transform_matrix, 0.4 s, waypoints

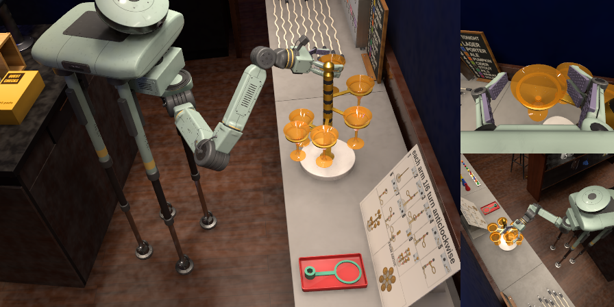R 797 106 1215, 78 54 -31, 57 -82 0, 104. Base. Camera 1135 -1261 2209, -36 62 -70, 91 39 -12
matrix: 0.257 0.565 0.784 0.797 0.174 -0.825 0.538 0.106 0.951 -0.001 -0.310 1.215; gripper: 0.104
base: 0.000 0.000 0.000

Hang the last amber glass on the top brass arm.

matrix: 0.258 0.564 0.784 0.771 0.172 -0.826 0.537 0.096 0.951 -0.004 -0.311 1.275
